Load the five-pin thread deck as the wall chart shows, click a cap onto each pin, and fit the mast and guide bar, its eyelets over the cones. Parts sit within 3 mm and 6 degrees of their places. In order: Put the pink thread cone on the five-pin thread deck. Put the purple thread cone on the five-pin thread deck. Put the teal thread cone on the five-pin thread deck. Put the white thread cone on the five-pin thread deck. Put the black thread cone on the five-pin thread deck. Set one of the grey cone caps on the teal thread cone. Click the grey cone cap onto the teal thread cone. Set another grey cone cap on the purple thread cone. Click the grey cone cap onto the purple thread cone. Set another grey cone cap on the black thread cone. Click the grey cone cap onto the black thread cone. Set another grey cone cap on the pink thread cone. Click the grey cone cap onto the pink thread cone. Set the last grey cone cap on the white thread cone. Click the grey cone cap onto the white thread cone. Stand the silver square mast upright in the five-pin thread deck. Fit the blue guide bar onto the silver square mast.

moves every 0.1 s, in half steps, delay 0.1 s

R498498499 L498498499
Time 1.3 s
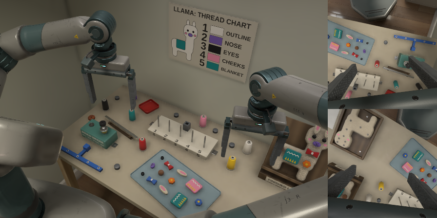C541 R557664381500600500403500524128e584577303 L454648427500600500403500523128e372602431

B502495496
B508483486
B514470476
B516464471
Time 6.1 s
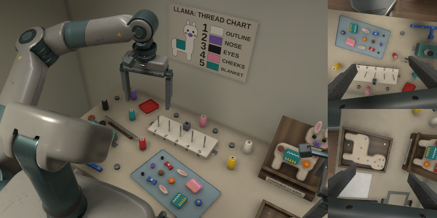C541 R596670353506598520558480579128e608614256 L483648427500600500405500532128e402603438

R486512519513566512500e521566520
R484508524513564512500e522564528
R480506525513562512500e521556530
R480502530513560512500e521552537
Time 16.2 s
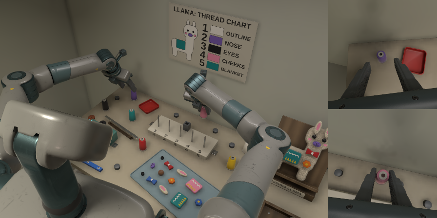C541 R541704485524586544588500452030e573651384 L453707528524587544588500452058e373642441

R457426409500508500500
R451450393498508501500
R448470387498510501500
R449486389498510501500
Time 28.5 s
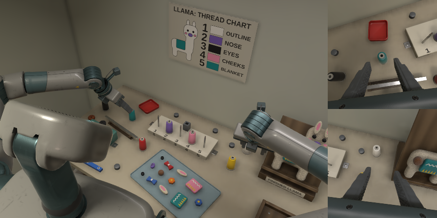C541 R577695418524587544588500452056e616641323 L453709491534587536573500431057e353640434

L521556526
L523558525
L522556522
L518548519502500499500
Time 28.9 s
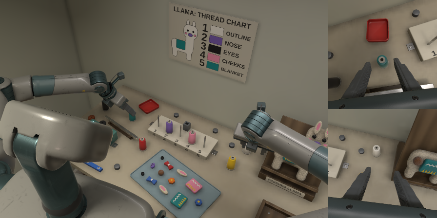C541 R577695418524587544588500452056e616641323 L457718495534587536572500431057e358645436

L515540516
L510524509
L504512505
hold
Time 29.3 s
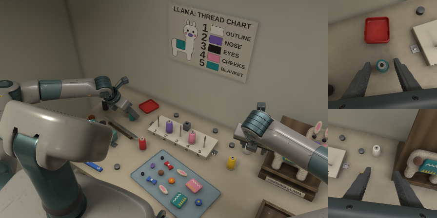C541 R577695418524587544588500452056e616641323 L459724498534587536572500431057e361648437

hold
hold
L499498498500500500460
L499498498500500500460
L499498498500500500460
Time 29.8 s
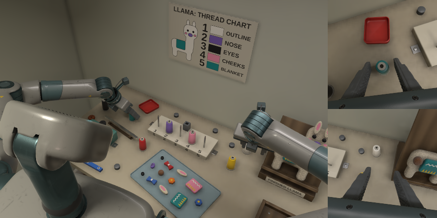C541 R577695418524587544588500452056e616641323 L459724498535587536572500431034e361649437

L499498498500500500490
R500506511500504500500 L499482498500500500490
R501520534500512500500 L499456498500500500490
R502538564498524501500 L500420496
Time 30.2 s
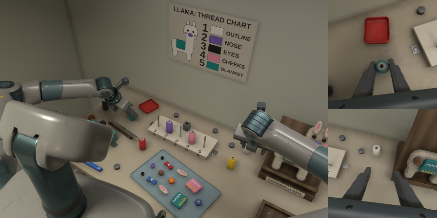C541 R578696419524587544587500451056e615641325 L459723498534587536572500431032e361648437

R502552592500534500500 L503390490500502500500
R503554598500536500500 L512382470498508501500
R502548585501532497500 L526390442499514503500
R500534560501522497500 L549416412498524505500e514454507
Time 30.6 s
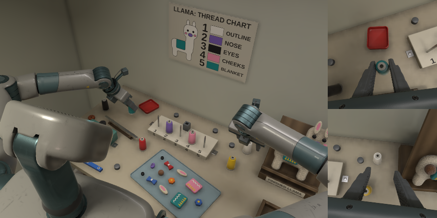C541 R578704433531587538577500437056e609647342 L461707496535587535571500430032e359640437

R500518532 L572446394498530505500e535464512
R501506513502506499500e490504519 L592470392496536506500
Re497498508 L610484398495538504500
L621486411497540503500
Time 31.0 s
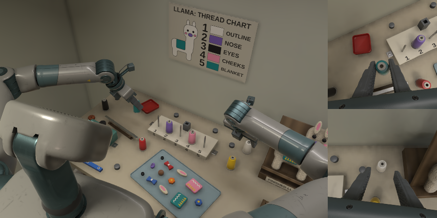C541 R578707438535587536572500431056e607648346 L472699480538588528558501419032e366634439

L629488418496540501500
L632488426498540501500
L635488429499540498500
L636488431499540498500
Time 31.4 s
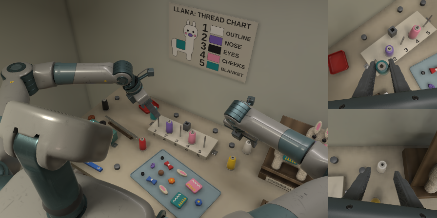C541 R579707439535587536572500431056e607647346 L493697467542589518539500408032e383634443

L637488432499540496500
L636488435500540496500e620506504
Re498498505 L636486435500538496500e622506499
L634488436501538493500e620510493
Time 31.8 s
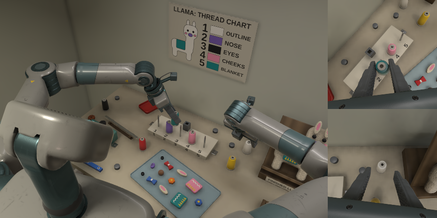C541 R579707439535587536572500431056e607647346 L515696457546589508518499402032e402635444

L630494437501538493500e618516489
L612504447501532493500
L581520461502524495500
L548526474
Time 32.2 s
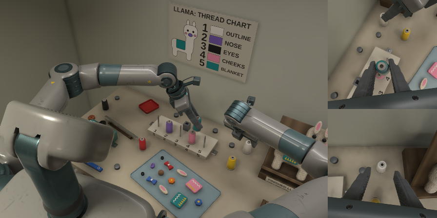C541 R579708439535587536572500431056e607647346 L536696448549587499498500400032e419637442

L521518487
L507506495501502497500
hold
hold
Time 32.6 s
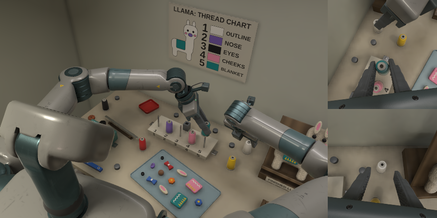C541 R579707439535587536572500431056e607647347 L540699446550587497494500400032e421639442

hold
L499514498
L499530498
R497498499 L499548498
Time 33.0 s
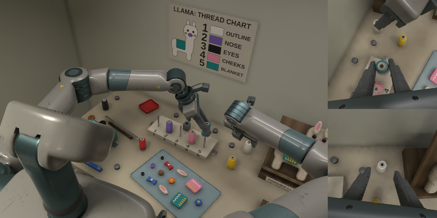C541 R579707438535587536572500431056e607647346 L540701446550587497494500400032e422640441

L497560499
L497574499
L497582499
L497572499
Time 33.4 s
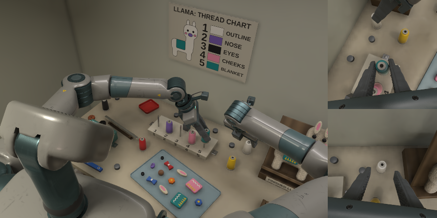C541 R579708439535587536572500431056e607647346 L540712446550587497494500400032e422647441

L497556499
L499532498
hold
hold
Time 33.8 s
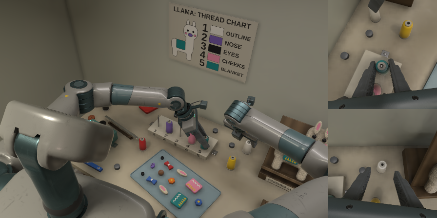C541 R579708439535587536572500431056e607647347 L540719446550587497494500400032e422651440

hold
L497500499500500500513
hold
hold
hold
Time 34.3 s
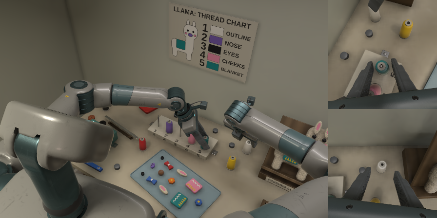C541 R579708439535587536572500431056e607647346 L540719446550587497494500400045e422652440

R501506502 L497484499
R506522510 L497460499
R514540518 L497430499
R518552523 L497406499
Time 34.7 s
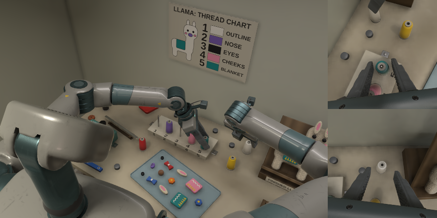C541 R579710440535587536572500431056e606648347 L540716446550587497494500400045e422649441

R520558524 L497400497
R520556524 L497410497
R519552520 L497434497
R516544519
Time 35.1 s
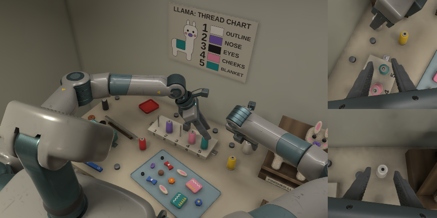C541 R583719444535587536572500431056e605653348 L540702446550587497494500400045e422641441

R512532513
R506518509
hold
hold
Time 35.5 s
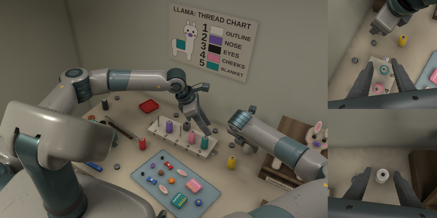C541 R585724446535587536572500431056e604655349 L540699446550587497494500400045e422640441

hold
R497496499500500500460
R497496499500500500460
R497496499500500500460
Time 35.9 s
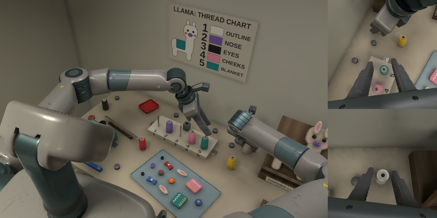C541 R585725446535587536572500431030e604655349 L540699446550587497494500400045e422640441

R497496499500500500490
R497492499500500500490 L494498500
R497472499500500500490 L472500511499494503500
R497444499 L444502527499486503503
R492408501500498500500 L410504545498478505500
